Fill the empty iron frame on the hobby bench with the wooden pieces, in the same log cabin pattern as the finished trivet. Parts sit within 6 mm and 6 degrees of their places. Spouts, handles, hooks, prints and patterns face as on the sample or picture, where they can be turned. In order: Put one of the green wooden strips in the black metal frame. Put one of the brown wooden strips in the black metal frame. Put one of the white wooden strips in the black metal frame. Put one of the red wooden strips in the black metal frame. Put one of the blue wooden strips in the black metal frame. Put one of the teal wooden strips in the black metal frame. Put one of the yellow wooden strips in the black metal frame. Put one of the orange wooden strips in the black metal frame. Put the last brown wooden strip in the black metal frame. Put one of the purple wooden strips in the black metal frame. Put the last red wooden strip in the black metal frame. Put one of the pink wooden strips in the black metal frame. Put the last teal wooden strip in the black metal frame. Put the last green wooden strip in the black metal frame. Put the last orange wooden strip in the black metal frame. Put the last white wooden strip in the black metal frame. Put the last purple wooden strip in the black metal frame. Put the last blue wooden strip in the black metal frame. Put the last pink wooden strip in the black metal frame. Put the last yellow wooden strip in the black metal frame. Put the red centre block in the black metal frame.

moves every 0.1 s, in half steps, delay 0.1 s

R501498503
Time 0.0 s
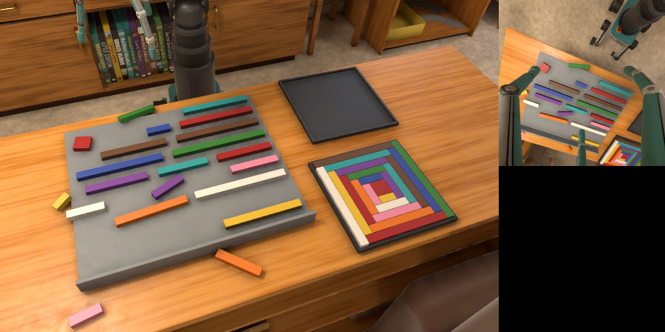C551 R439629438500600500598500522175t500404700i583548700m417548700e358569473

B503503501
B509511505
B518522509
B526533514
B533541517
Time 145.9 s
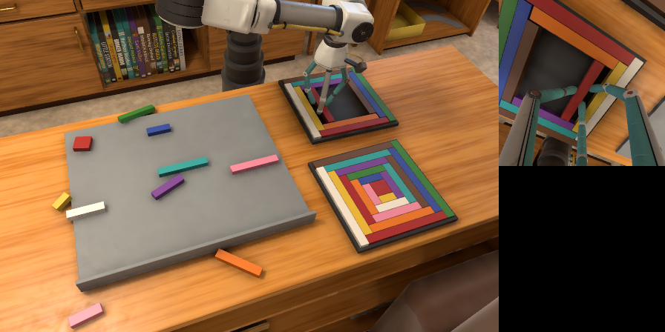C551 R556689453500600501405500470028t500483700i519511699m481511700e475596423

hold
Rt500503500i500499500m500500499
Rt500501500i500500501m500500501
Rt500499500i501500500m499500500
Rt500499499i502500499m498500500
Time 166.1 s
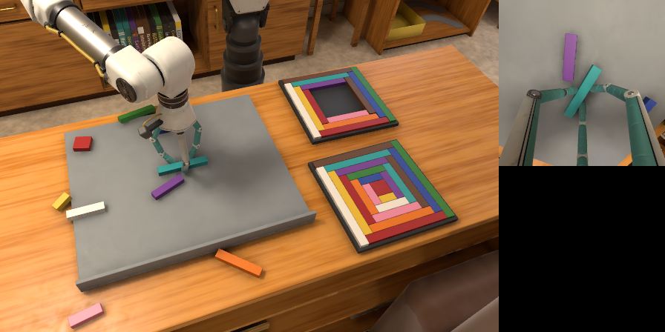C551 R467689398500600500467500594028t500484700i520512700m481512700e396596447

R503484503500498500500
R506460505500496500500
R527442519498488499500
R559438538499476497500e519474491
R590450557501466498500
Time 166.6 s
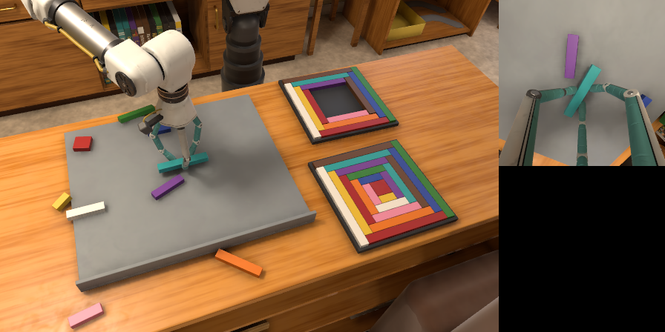C551 R471682400501600500461501592028t500483700i520511700m481512700e396594447

R610466566501460498500
R618480570503456499500
R617490572501454498500e569480455
R615494571501452498500e578478455
R613496570501452498500
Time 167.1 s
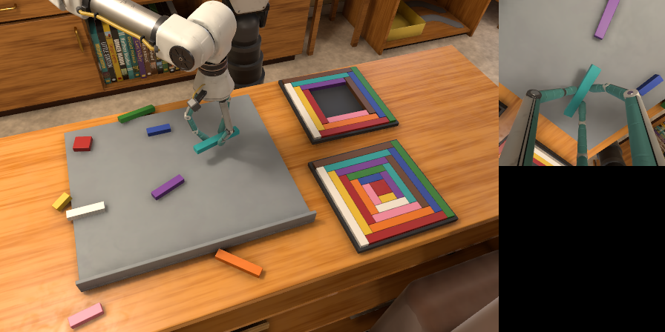C551 R492678413501600500437500578028t500483700i520511700m481512700e410588438

R609496568503452499500
R608498567503452499500
R606498567503454499500
R607498565502454496500e593494466
R607498565502454496500e598494470
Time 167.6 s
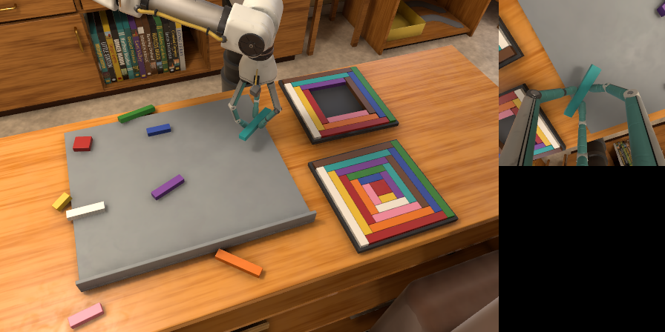C551 R514678426501600502414499552028t500483700i520511700m481512700e430585429

R607496565501452498500e605494474
R606498567503452499500e608498477
R608498566503452499500e612502481
R608498566503454499500e610504487
R611498569501454498500e618506493
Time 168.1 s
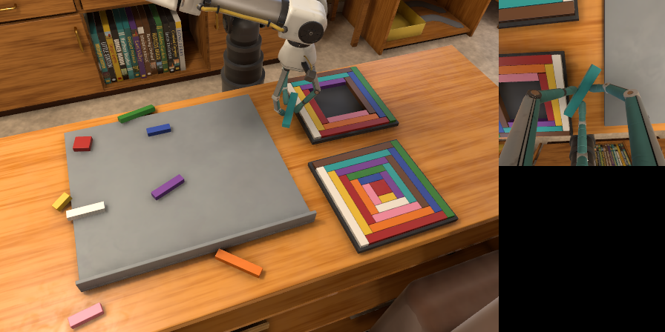C551 R537678440500600504402499519028t500483700i520511700m481512700e454583424

R613498570501454498500e622510499
R617500572503454499500e625512505
R619502572503454499500
R619506572503456499500
R605512564501462498500
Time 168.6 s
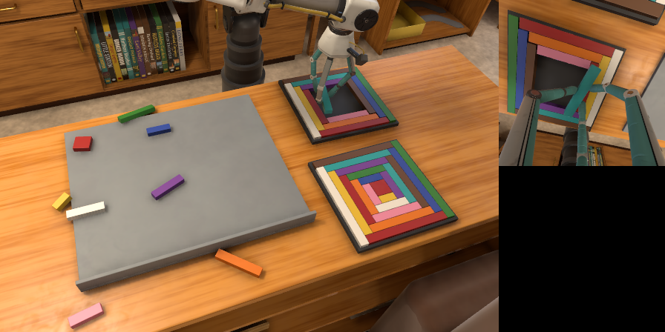C551 R561678454499600505401499486028t500483700i520511700m481512700e482585426

R580526550501472498500
R549526532501482498500
R525518518
hold
hold
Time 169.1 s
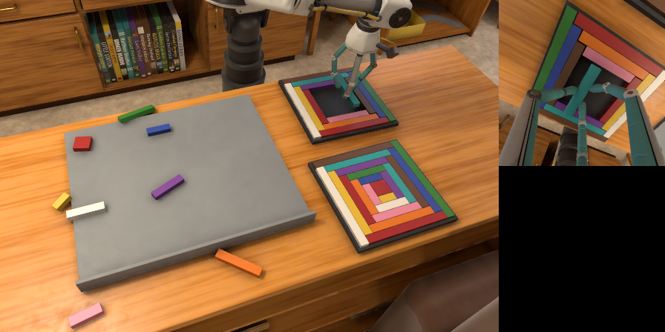C551 R574682462498600506405500470028t500483700i520511700m481512700e494589429

hold
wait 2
R499500502
hold
hold
R500508500500502500500
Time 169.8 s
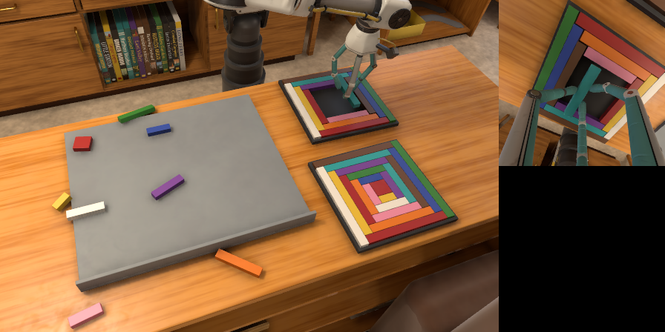C551 R574683462498600506405500470028t500483700i520511700m481512700e494590428

R500516500
R500520500500504500500
R502518501
R503510499
R503506497
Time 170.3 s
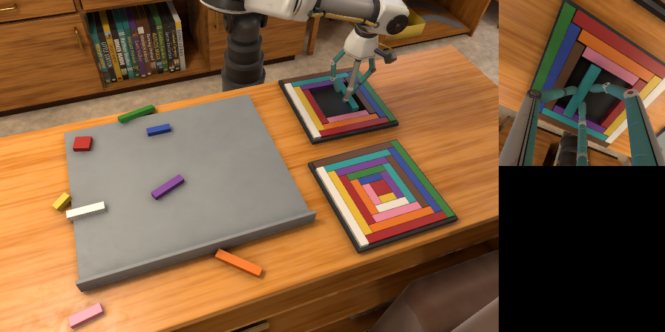C551 R574686461499600506404500472028t500483700i520511700m481512700e494592428

R503504499492500498500
R500506504488498497500
R498512508488498497500
R498518508492500498500
R500516504
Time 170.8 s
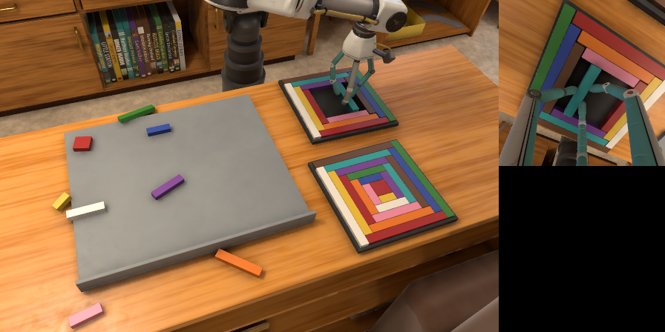C551 R574688461500600501404500471028t500483700i520511700m481512700e495590429

hold
R501502503
hold
hold
hold
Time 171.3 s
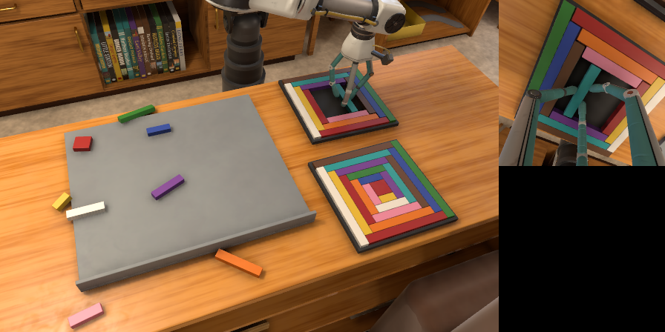C551 R574690461500600500404500471028t500483700i520511700m481512700e495591429

Rt500504500i499500500m500499500
Rt500501500i499500500m500499500
Rt500500499i501500500m499500500
Rt500499499i502500500m499500500
Rt500499500i503500500m498501500
Rt500498500i503501500m497501500
Rt500497500i503501500m497501500
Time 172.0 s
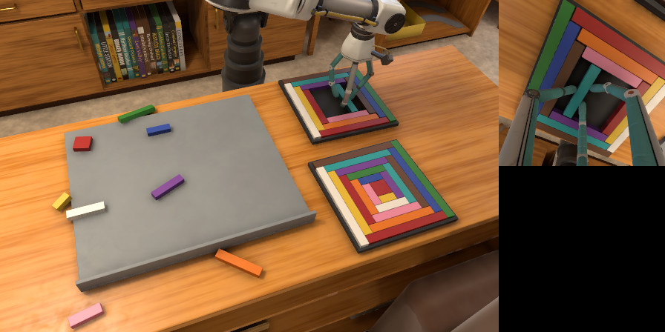C551 R574690461500600500404500471033t500481700i522512700m480513700e495591429

Rt500497500i501501500m499500500
R501498503501500498500t500497500i499500500m501499500
R499496502502500490500t500498499i497499499m502498499
R496494500506500483500t500499499i497498499
R492492498509498471500i498498500e426512475
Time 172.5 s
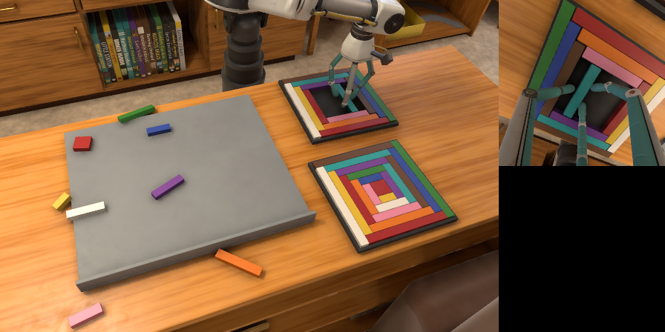C551 R574690461503600501404503471036t500477700i521513699m479512700e492591428

R489492499512498464500t500501500
R489494499512498459500
R493494501511498461500
R505496504508498473500
R518498508
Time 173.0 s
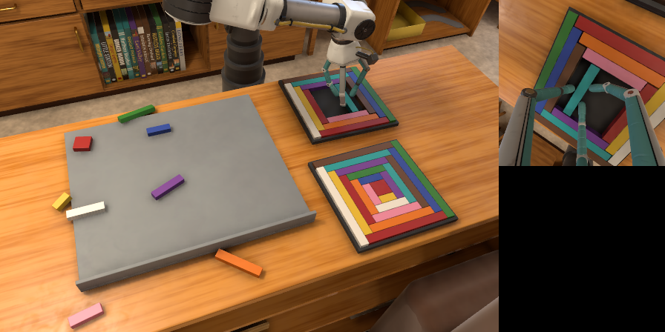C551 R574688461528596509409529471033t500477699i520511699m480512699e473596422

R528498511503500495500
R530498512
R524498509
R516498508
hold
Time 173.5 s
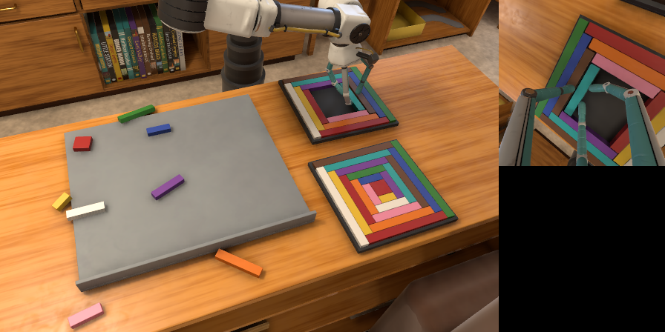C551 R579688463532594510410533472033t500477699i520511699m480512699e477598423

hold
hold
R499498502t500497500i502501500m498501500
R496494500t500496500i503502500m497501500
R490474498500502500500i503502500
R480452495499504502500i501501500
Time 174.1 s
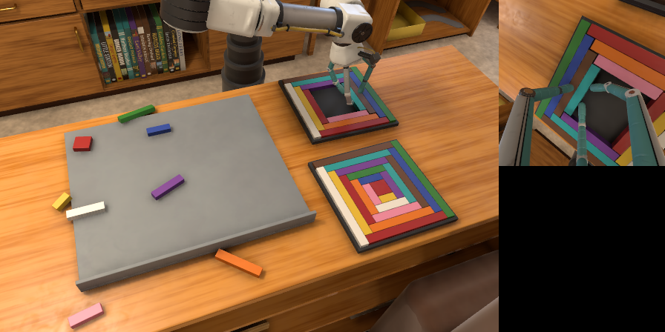C551 R578687463532594510410534472040t500474699i523513700m477513699e476597422

R451446482497512501500e441460499
R417452464497518503500e408460499
R393468450497524503500e383468501
R381478443498526504500e368480505
R379488442498528504500e367490511
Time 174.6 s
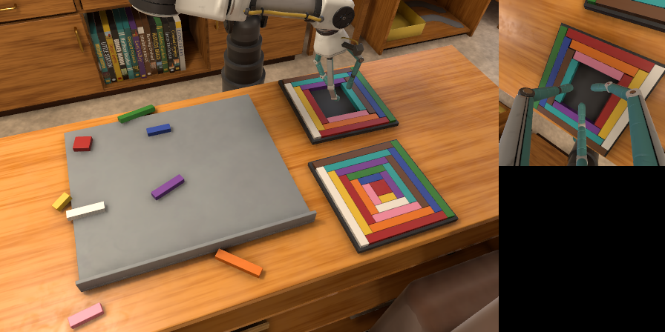C551 R559678453532595504406532485041t500473699i523514700m477513699e458590423

R379492442498530504500e364494518
R380496445497530505500e372498524
R378498446497532505500e370502533
R378500450499532506500e371502540
R376498454499534506500e373508547
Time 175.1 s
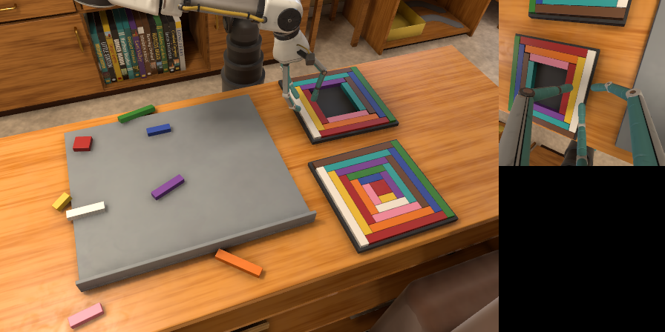C551 R533678441529595496405530506041t500473699i523514700m477513699e430589428

R373498461498534508500e374508554
R370498466498536508500
R369498473497536507500
R370496482499536506500
R368498490499536506500
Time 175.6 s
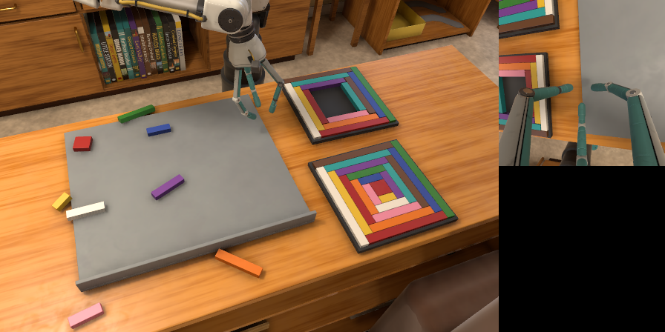C551 R505678434524596488408526530041t500473699i523514700m477513699e404592441

R367498498499536506500e385540597
R367498507499536506500e391544608
R367498511499534506500
R368498518501534507500
R368498523501532507500
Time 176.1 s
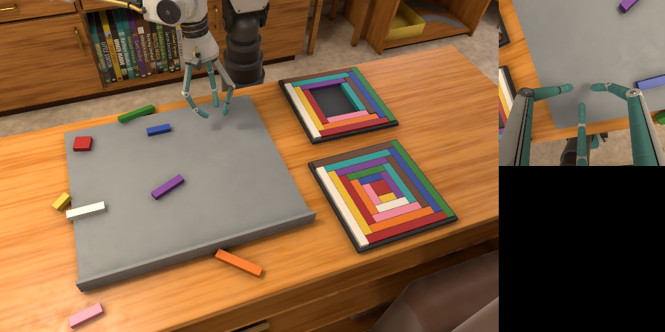C551 R479678434517597483417524550041t500473699i523514700m477513699e380602464

R368498529501532507500
R369498532501532507500e435590655
R370500534501530507500
R371504535502528505500
R371510535502528505500
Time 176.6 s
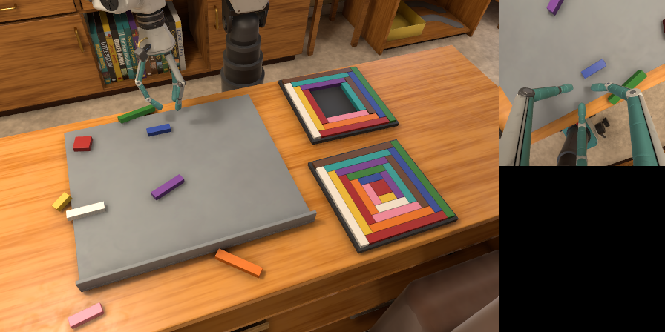C551 R448678440510598481431520569041t500473699i523514700m477513699e367620496

R377516533502526505500e495578654
R402528525502522505500
R434538514500514504500
R465532508500508504500
hold
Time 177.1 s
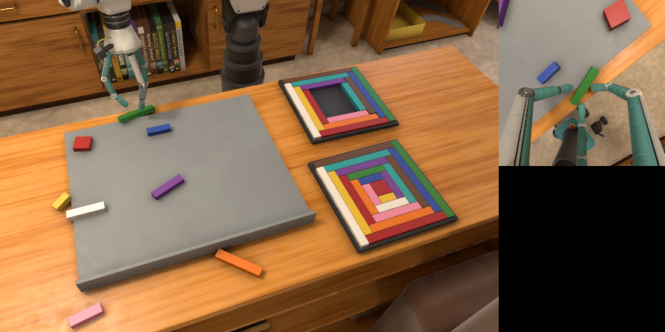C551 R431685444505598481439518577041t500473699i523514700m477513699e367631520

hold
hold
R502498501
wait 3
R504496502
hold
hold
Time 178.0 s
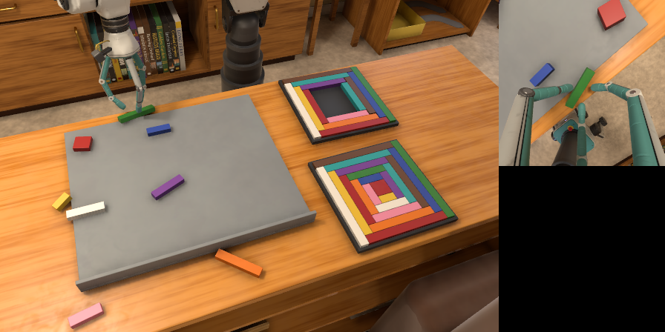C551 R431685444504598481439518578041t500473699i523514700m477513699e367630520

hold
R501502503494500495500
R499508502488500492500
R499516502
R502520501
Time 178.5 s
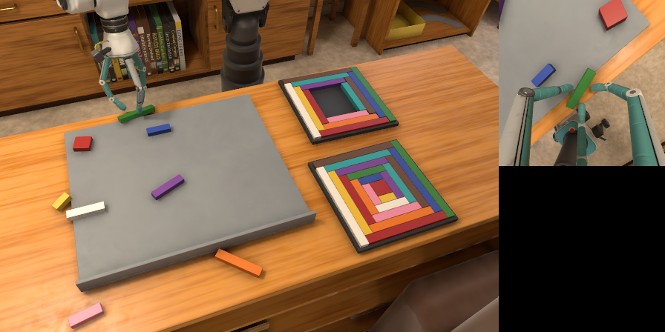C551 R431686444507597477440523577041t500473699i523514700m477513699e367633525

R503522497e502510514
R503518497e503510508
hold
hold
hold
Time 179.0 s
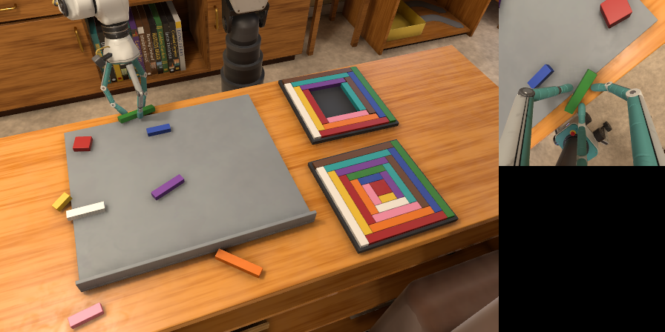C551 R431690443507597476440524576041t500473699i523514700m477513699e368634526

R502498501
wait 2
Rt500503501i496497500m504498500
hold
Rt500503501i497498500
Rt500505500
Rt500505500
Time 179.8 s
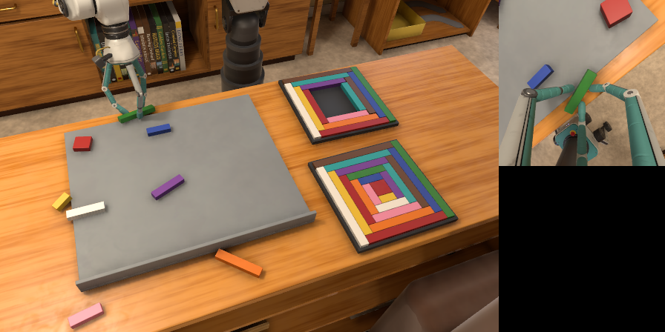C551 R431690443507597476440524577032t500477701i519511700m481511699e368634526

Rt500506500
Rt500506499
Rt500507499
Rt500508498i500498499m500498500
Rt500508498i500497499m500497500
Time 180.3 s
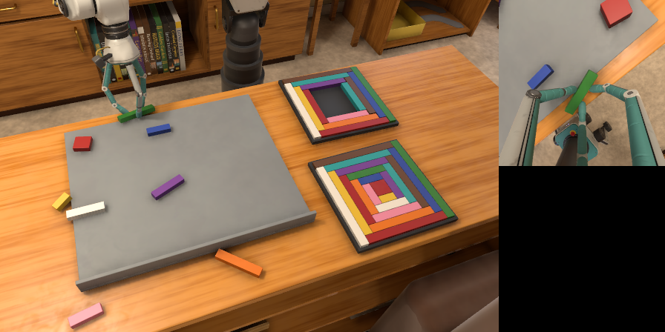C551 R431690443507597476440524577029t500484701i519513700m481513700e368634526

Rt500509497i500495499m500495500
Ri500493499m500494499
Rm501493499
hold
R504484502
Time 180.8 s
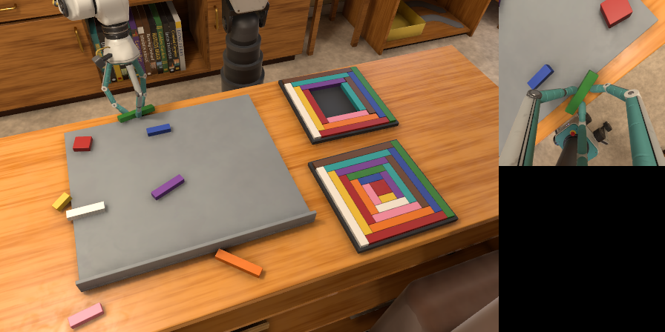C551 R431690443507597476440524577028t500484700i519512699m481512700e368634526

R508458502
R534440494502502501500
R571436480504504500500e489456380
R606448465506506501500e494430327
R625464454506506501500
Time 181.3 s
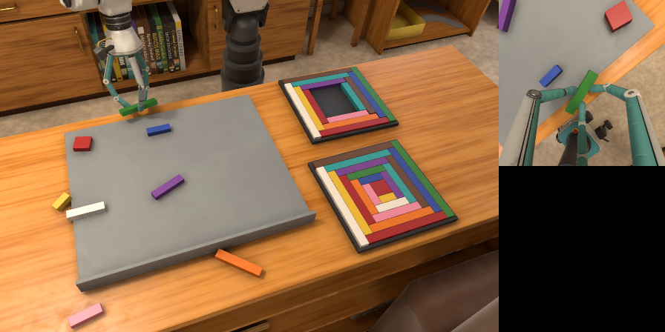C551 R438681441507597477441523578028t500484700i520512699m481512700e366627509

R633478451506508501500
R635486450506508501500
R637492451507508499500
R638494454507508499500
R641496462508510497500
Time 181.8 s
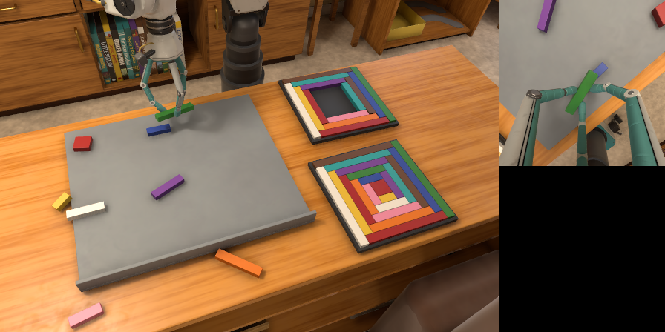C551 R468678429505598483446517582028t500484700i520512699m481512700e379602466

R642496469508510497500e618424367
R644498479508510497500
R644496489507510499500
R643498505508510497500
R643498520508510497500e631474422
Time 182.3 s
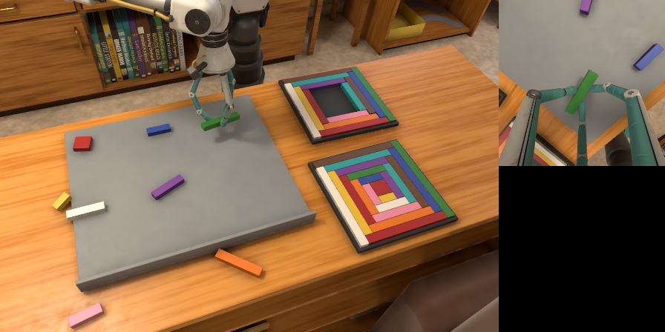C551 R494678425504599488452513587028t500484700i520512699m481512700e408588439

R640498536508510497500e632476433
R635496551508512497500e631478446
R629496564508510497500e626482457
R622496574508510497500
R616498582508510497500
